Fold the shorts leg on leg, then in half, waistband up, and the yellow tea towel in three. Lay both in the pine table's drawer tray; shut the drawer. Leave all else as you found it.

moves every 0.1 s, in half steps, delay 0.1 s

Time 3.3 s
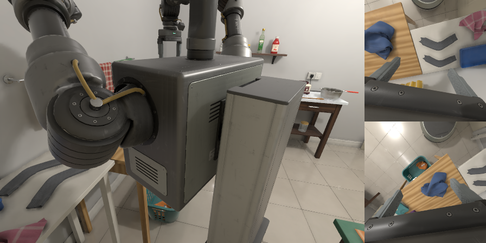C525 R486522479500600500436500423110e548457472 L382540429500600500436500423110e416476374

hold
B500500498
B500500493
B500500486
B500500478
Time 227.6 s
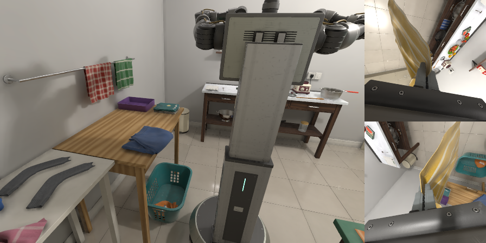C525 R673521593463577552491553416002e737478511 L625521598547577543509447584002e534470584

B568500501
B564500501
B562500501
B558500500
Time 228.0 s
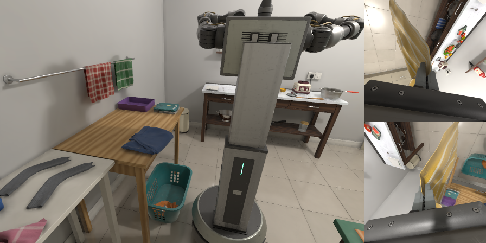C525 R679521622463577552491553415002e744478539 L631521627547577543509447584002e541470612

B554500500
B548500500
B544500500
B537500500
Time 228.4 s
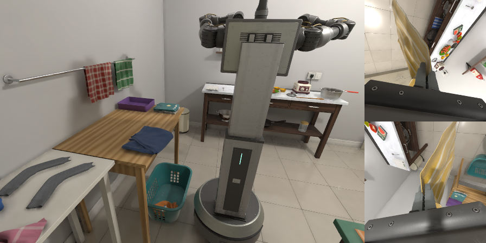C525 R685521645463577552491553415002e749478562 L636521650547577543509447585002e546470635

B531500500
B523500500
B517500500
B510500500
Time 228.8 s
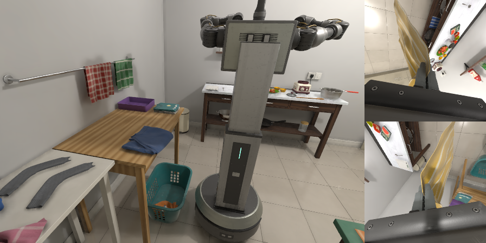C525 R688521658463577552491552415002e752478575 L639521663547577543509447585002e549470648

B504500501
B500500504
B500500511
B500500518
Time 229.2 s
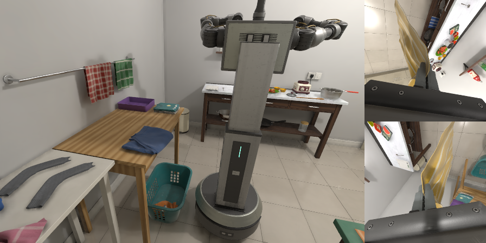C525 R688521661462577552491553415002e752478578 L639521665547577543509447585002e549470650

B500500526
R496502506 B500500532
B500500539
L496500499 B500500545
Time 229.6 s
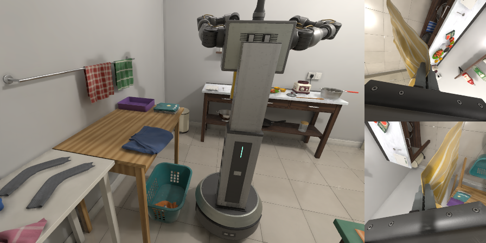C525 R678521666459577549497553415002e748478589 L630521667544577547503447585002e540470646

R497498499 L495498498500498500500 B500500550
B500500555
B500500561
B500500566
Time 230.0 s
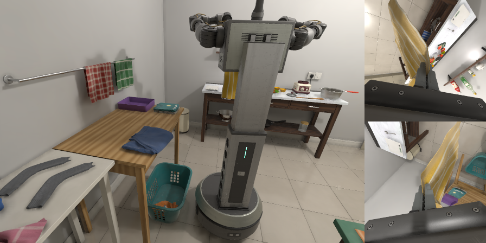C525 R657521675452577543510553416002e738478609 L609521669536577553490447584002e524470635

B500500571
R496498499502498499500 B500500574
B500500578
B500500580
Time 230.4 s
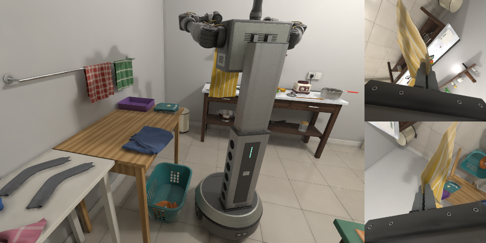C525 R625521683444577532527553419002e718478635 L579521667524577559473447580002e503470616

B500500582
L499500498 B500500585
R499500498 B500500586
B500500587
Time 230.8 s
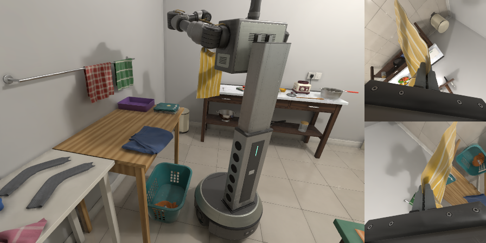C525 R587521683438577518546553429002e689478659 L546521657510577563454447571002e485470589

B500500587
B500500586
B500500586
B500500584
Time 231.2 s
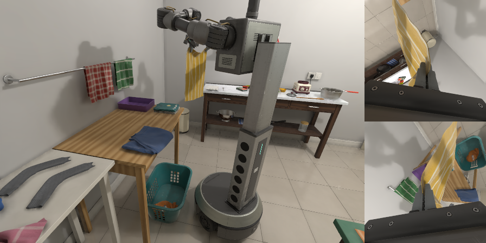C525 R548521673436577501562553443002e652478676 L515521638493577563437447557002e473470557

B500500581
B500500579
B500500575
B500500572
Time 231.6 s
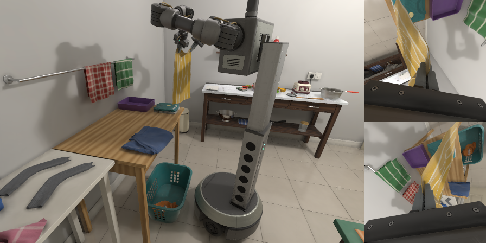C525 R514521655437577486574553459002e615478683 L491521613478577560425447541002e470470524

B500500567
B500500563
B500500557
R504500501 B500500551
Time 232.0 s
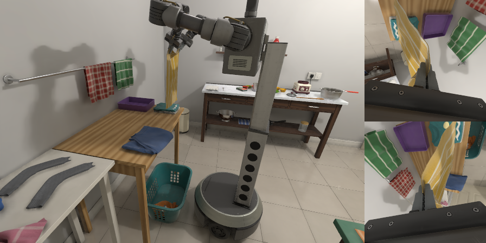C525 R490521634442577473581553475002e584478682 L476521588467577554419447525002e473470497

B500500545
R503498503 L503500503 B500500539
B500500534
B500500527
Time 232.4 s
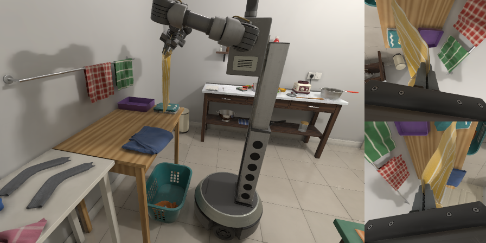C525 R477521617446577466584553487002e563478677 L469521569459577549416447513002e479470479

R503500501 B500500520
L501498502 B500500513
R503500503 L501498504
hold
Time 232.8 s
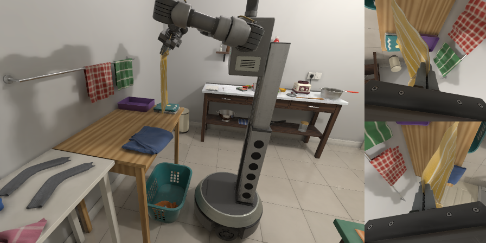C525 R471521609448577462584553492002e553478674 L467521561456577546415447508002e482470471

hold
hold
hold
hold
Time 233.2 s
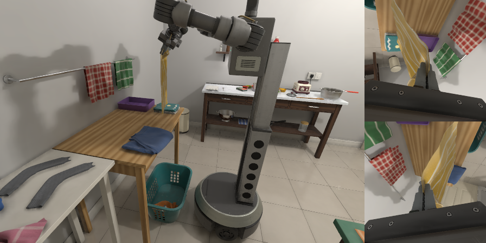C525 R472521610448577462584553492002e553478675 L467521561456577546415447508002e482470471

hold
hold
hold
hold
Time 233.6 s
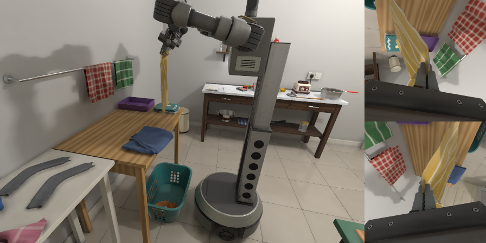C525 R471521609448577462584553492002e553478675 L467521561456577546415447508002e482470471

hold
hold
hold
hold
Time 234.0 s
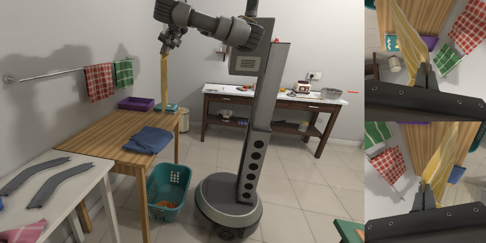C525 R471521609448577462584553492002e553478675 L467521561456577546415447508002e482470471

hold
hold
hold
hold
hold
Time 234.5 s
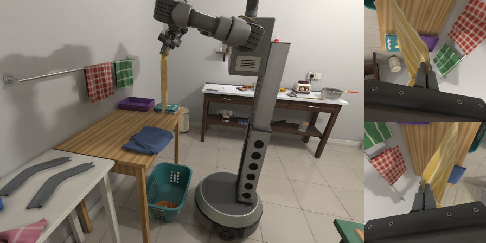C525 R472521609448577462584553492002e553478675 L467521561456577546415447508002e482470471

hold
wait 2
R514500491499502498500 L511500490499502498500e503488490
R530502481501504496500 L523502480501504496500e507472472
R548506467499506492500 L539504466499506492500e512460460
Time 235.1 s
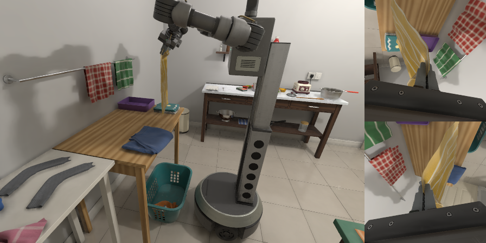C525 R472521609448577462584553492002e554478675 L467521561457577546415448508002e483469471

R561508456499506490500 L550510453499506490500e515456452
R568514451500508487500 L555516450498508488500e514464449
R567520454499508485500 L551522453499510485500e508488451
R564530457497508484500 L547530458499508484500
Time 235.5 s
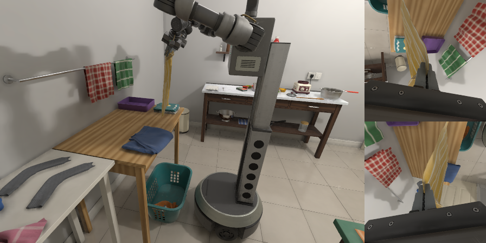C525 R483523601451580464587548487002e553477674 L476523553463580548413453512002e485461462

R558540461497506484500 L542540462497508484500
R553550463497506484500 L537548466497508486500
R548556467497506484500 L536556469497508486500
R538566474497506486500 L528566476497506486500
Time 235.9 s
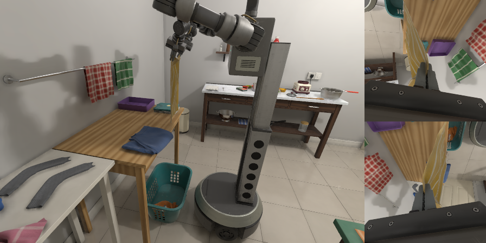C525 R495530593457584465590538482002e550477672 L485530545474584549409462518002e485465454

R524574483497504486500 L520574485495506487500
R512580492498502488500 L508580493496502489500e484572495
R504582499 L502582499497500492500
R500580500499500496500 L498582501498500494500
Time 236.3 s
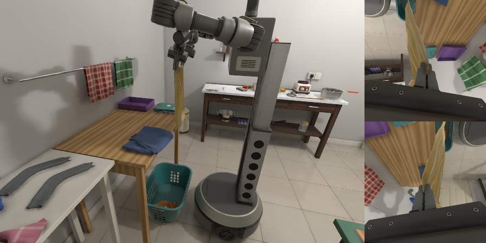C525 R501542589464586465593530478002e546484671 L490542541483586548407469522002e482477451

R494574502e499548503 L494574502
R469552508501500504500 L470550506501500504500
R442528516501500510500 L441526512504500511500
R424510518502500512500 L422512518505500513500
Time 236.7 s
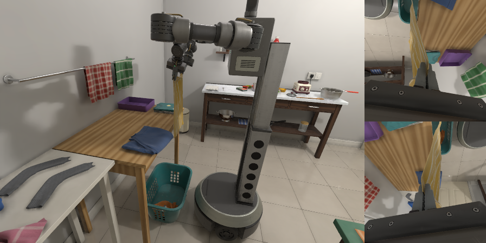C525 R499559590465587465593529478002e545494671 L487559542485587547407472522002e480490451

R418508520502502512500 L418508520504500511500
R418506520504502511500 L419506522502500512500
R419508522504500511500 L420508519502500512500e498510507
R422512520503500514500 L422512520505500513500e500514506
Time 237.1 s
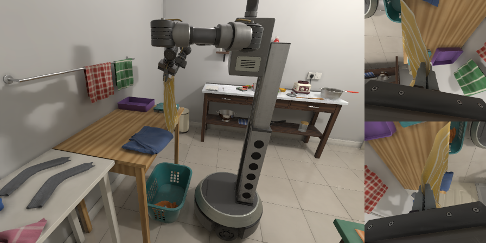C525 R483561594458584467591536478002e543498669 L471561546478584549410463522002e480494451

R424518520503500516500 L424518518505498515500e498518505
R426526519503500516500 L424526518503498516500
R426528519503500516500 L426528519503500516500
R426536519504500518500e489526487 L426534519504500518500
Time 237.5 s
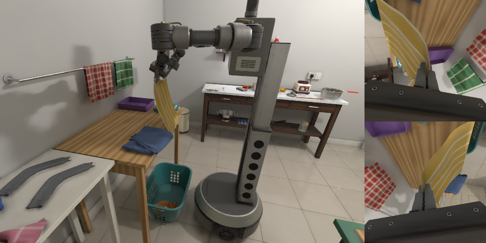C525 R467565598450581468587545480002e541502667 L456565549470581551413455521002e480498453

R427540516504500518500e488530485 L428538518506500517500
R432542517504500518500 L432542517505500515500
R438544515505502515500 L436544516505500515500
R439546514505502513500 L439548514503500516500
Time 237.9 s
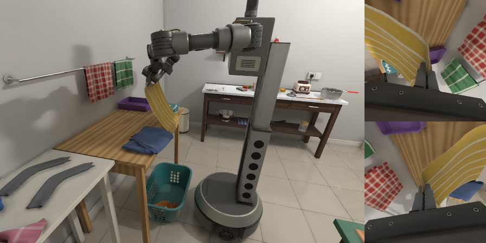C525 R454571601443576470582554481002e538509663 L442571553463576552418446520002e480505457

R439552514503500514500 L441554514503500514500
R443556513503500514500 L446556514505500513500
R449556511503500514500 L450556515505498513500
R461548509501500510500 L462548511504498511500
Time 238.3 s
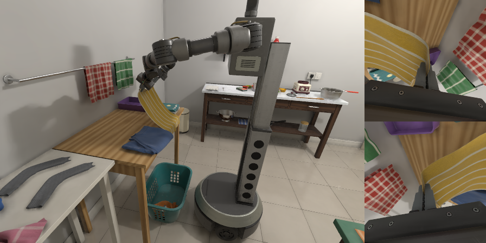C525 R440583604435571472576562482002e535517658 L428583556455571554424438519002e481514462

R474536505501500508500 L473536507503500508500
R488520502 L487518505
hold
hold
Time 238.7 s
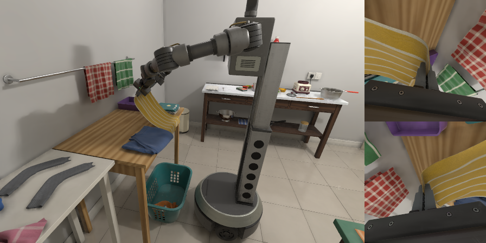C525 R434590606432568473573566483002e533523654 L422591557451568555427434518002e483520466

hold
hold
hold
L500500500501500502500
R500498500501500502500
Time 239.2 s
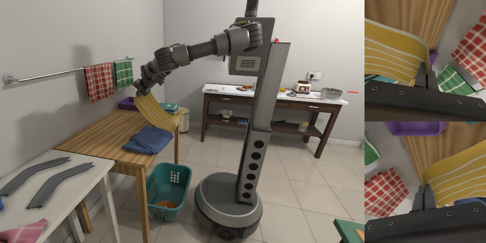C525 R434591605432568473573567483002e533523654 L422591557451568555427433517002e483520466

hold
hold
R500500500
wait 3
R490500501 L490500501
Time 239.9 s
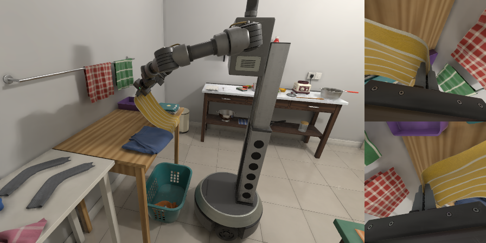C525 R434591606431567473572567483002e534523654 L422591558451567555428433517002e483521466

R478502503 L478502503
R464508506 L464508506
R458518506499500498500 L456520509499500498500
R466534505 L466534505
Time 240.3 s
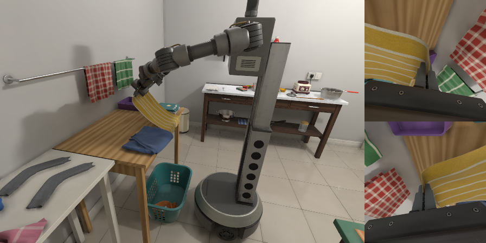C525 R429592606431567473572567483002e531523651 L417592558451567556428433517002e483521469

R480548503499502496500 L480548505499500498500
R492556503 L492554501499498498500
R497554499501500497500 L497556499499498496500
R504558499501500496500 L503556497498500494500
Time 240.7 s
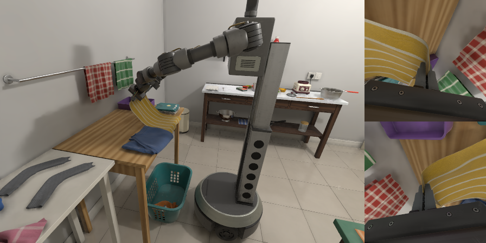C525 R425601607433569473574565482002e527528643 L413602559453569555426435517002e485526478

R505556496498500494500 L508558497498500494500
R511558496497500492500 L509556497497500492500
R516554497499500492500 L516554497497500492500
R527550493499500490500 L525548493499500492500
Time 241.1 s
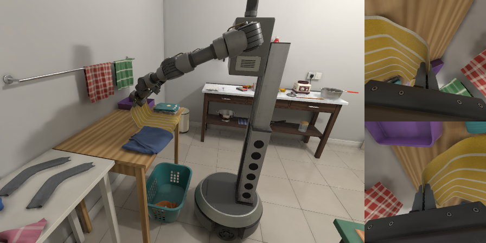C525 R426613606436572472577561482002e526534636 L414613558456572554423439519002e489533486

R537542490499500490500e506512500 L537544490499500490500
R546532486497500491500e513508519 L544534485497500491500
R550528485497500491500 L552528486497500491500e492502458
R553528488497500491500 L552526484497500491500
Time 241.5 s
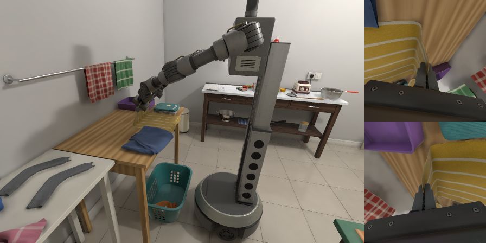C525 R432620605441575471580556481002e527537635 L421621557460575553420444519002e491537486

R550528487497500492500 L550526487499500492500
R549530489499500492500 L549530488499500492500
R549532488497500492500 L549532489499500492500
R547536488497500492500 L547536488497500491500
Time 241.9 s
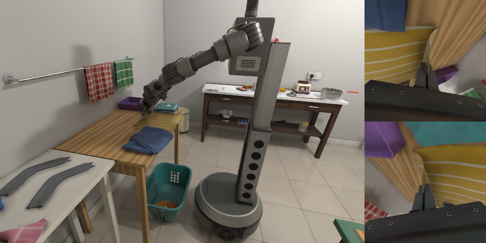C525 R444627602446578470584551480002e532539640 L432627554465578552416449520002e490538478

R543538490497500492500 L542538488497500492500
R538542489 L539542491498500494500
R533546493501500496500 L535546492
R531550492 L530550494499500498500
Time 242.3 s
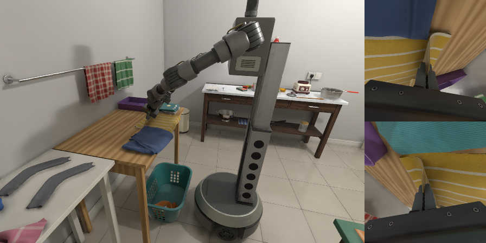C525 R452635600449580469586547479002e535543642 L440635552469580551414453520002e492543475

R525548493499500498500 L525550493499500498500
R520542495 L520542495
R512530498499500498500 L513530495
R506516498 L506516498
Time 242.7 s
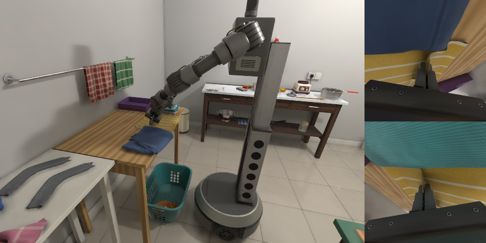C525 R456643599450581469586546479002e538549639 L445644551469581551414454521002e496549476

L502506499
hold
hold
R504500511 L504500511
R506502519 L506500519
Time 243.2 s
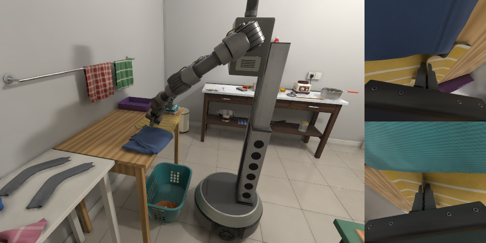C525 R457646599450581469587545479002e538550637 L446646551469581551414454521002e497550477

R508502516 L506500517
L502500506499500498500
hold
R499500498
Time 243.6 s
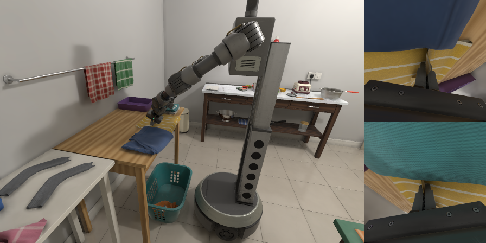C525 R458646602450581469587545479002e539550639 L446646553470581551413454521002e498550480

hold
R500500500500500500524 L500500500500500500524
hold
hold
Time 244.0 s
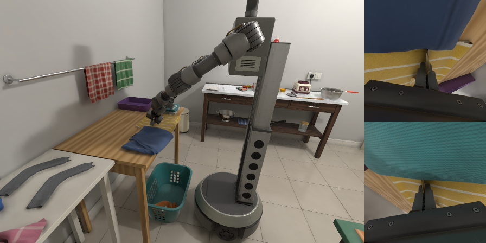C525 R458646601450581469587545479005e539550639 L446646553470581551413455521006e498550480

hold
hold
hold
R514490504500500500500 L509490490501500502500
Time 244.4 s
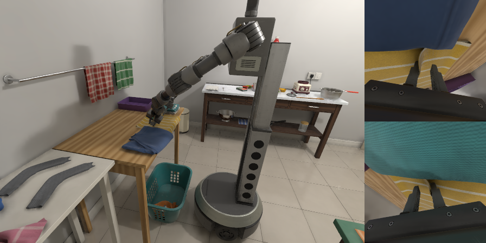C525 R458645601450581469587546479026e539550639 L446646553470581551413455521026e498550480

R528476507501500502500e521482548 L521476480501500504500e480482441
R542452511502500506500e535472572 L531452468502500506500
R550436510501500510500e547466581 L541436465503500508500
R558428510503500514500 L547430465502500512500
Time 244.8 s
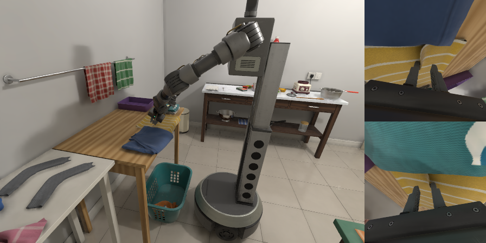C525 R464639603448580470585548480026e543547647 L451639549467579551415452520026e495547470

R559432501503498516500 L554432471503502516500
R561438487505498521500 L558436478506502523500
R560442477506498530500 L562442483508500529500
R563446468507500533500 L569448487509500533500
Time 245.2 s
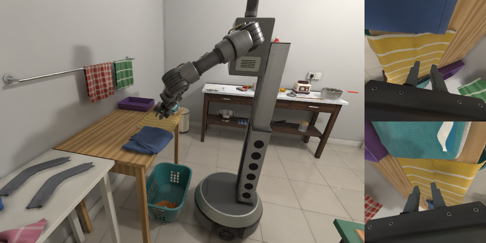C525 R476626603438573472579559482026e554542662 L462626544458573553422441519026e493542452

R566448465507500533500 L572448488509500533500
R567454462507500533500 L575454489509500533500e530534475
R567460462508500535500 L572460488510500535500e537546491
R559472469508500535500 L564470489510500535500
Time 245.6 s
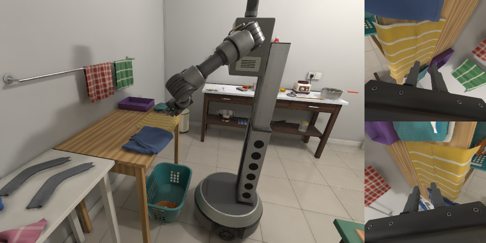C525 R489616596423559475563576485026e567546667 L476616541443559557437424515026e498547443

R552478474508500535500 L557480489509500537500
R549486481509500537500e548558467 L549488489509500537500e571582510
R544492487510500537500 L544492487509498537500e581580502
R540494488510500537500 L540492488509498537500e586576498
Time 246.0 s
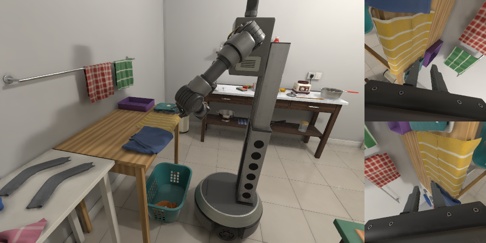C525 R500611591411540477543589489026e578557662 L487612539432541561456411511026e509559444

R538494489509500537500 L539494491509498539500e588566497
R538494487509500537500 L537494491509500539500e583558497
R537494490509502537500 L537494490510500537500e580548498
R533496491508502535500e541540459 L535494490510500535500e574542500
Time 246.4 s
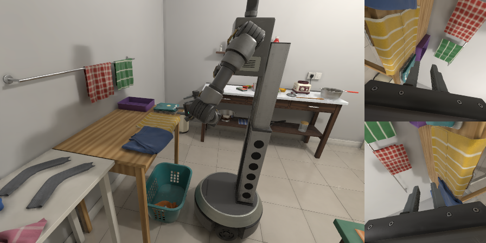C525 R508610589404519479520598495026e586566656 L495610537424519562480402505026e525572443

R531496492508500535500e547536458 L531496492510498535500e572536505
R527498493510500535500e548536456 L527498493509498537500e567532511
R523498494509500533500e541534454 L523500494508500535500e560528513
R516500497505500528500e531528460 L518500496508500529500e547522514
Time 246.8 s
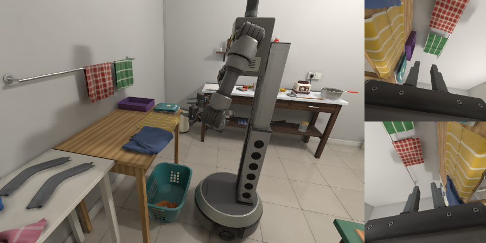C525 R514609588402496480496600501026e595573647 L501609535422496562505400499026e539580444

R509502497505500521500e521520468 L509500497505500520500e536514511
Re512512479 L504500499504500511500
L500500500501500504500
hold
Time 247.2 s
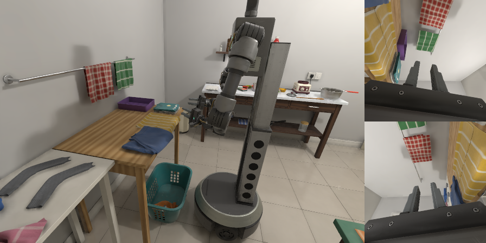C525 R515609587403485480483599504026e600577641 L503609535423484562517402495026e547583446

L500500500
hold
R500502500 L499504498
R500510500e500512500 L500512500e499512498
R500524500e500526500 L500524500e499526498
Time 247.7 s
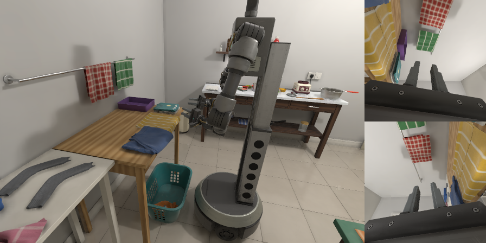C525 R515609587403485480484599504026e600577641 L503609535423484562517402496026e547583446

R500536500e498540501 L500536500e497538499
R500546500e499546496 L500546500e501544502
R500556500e501550491 L500556500e506548506
R500552500e502548493 L500552500e506546504
